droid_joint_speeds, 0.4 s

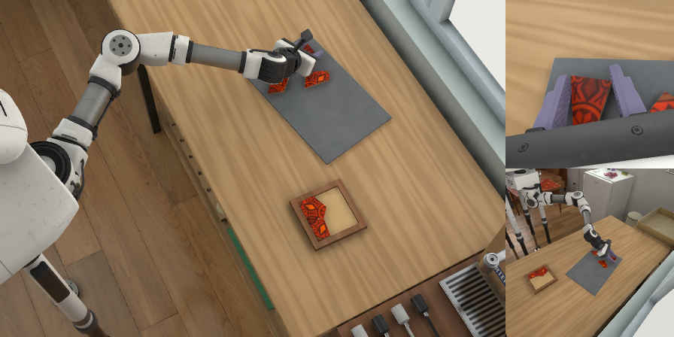R joints -31 99 103 81 133 59 -81, 1001 -51 28, 79 16 -59, 20 -98 0, 44. Torso joints 476. Camera 110 -835 1716, 29 33 -90, 74 -67 -1

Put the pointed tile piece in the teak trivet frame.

[-0.14, 0.15, -0.08, 0.25, -0.17, -0.19, 0.24, 0.67, 0.000]
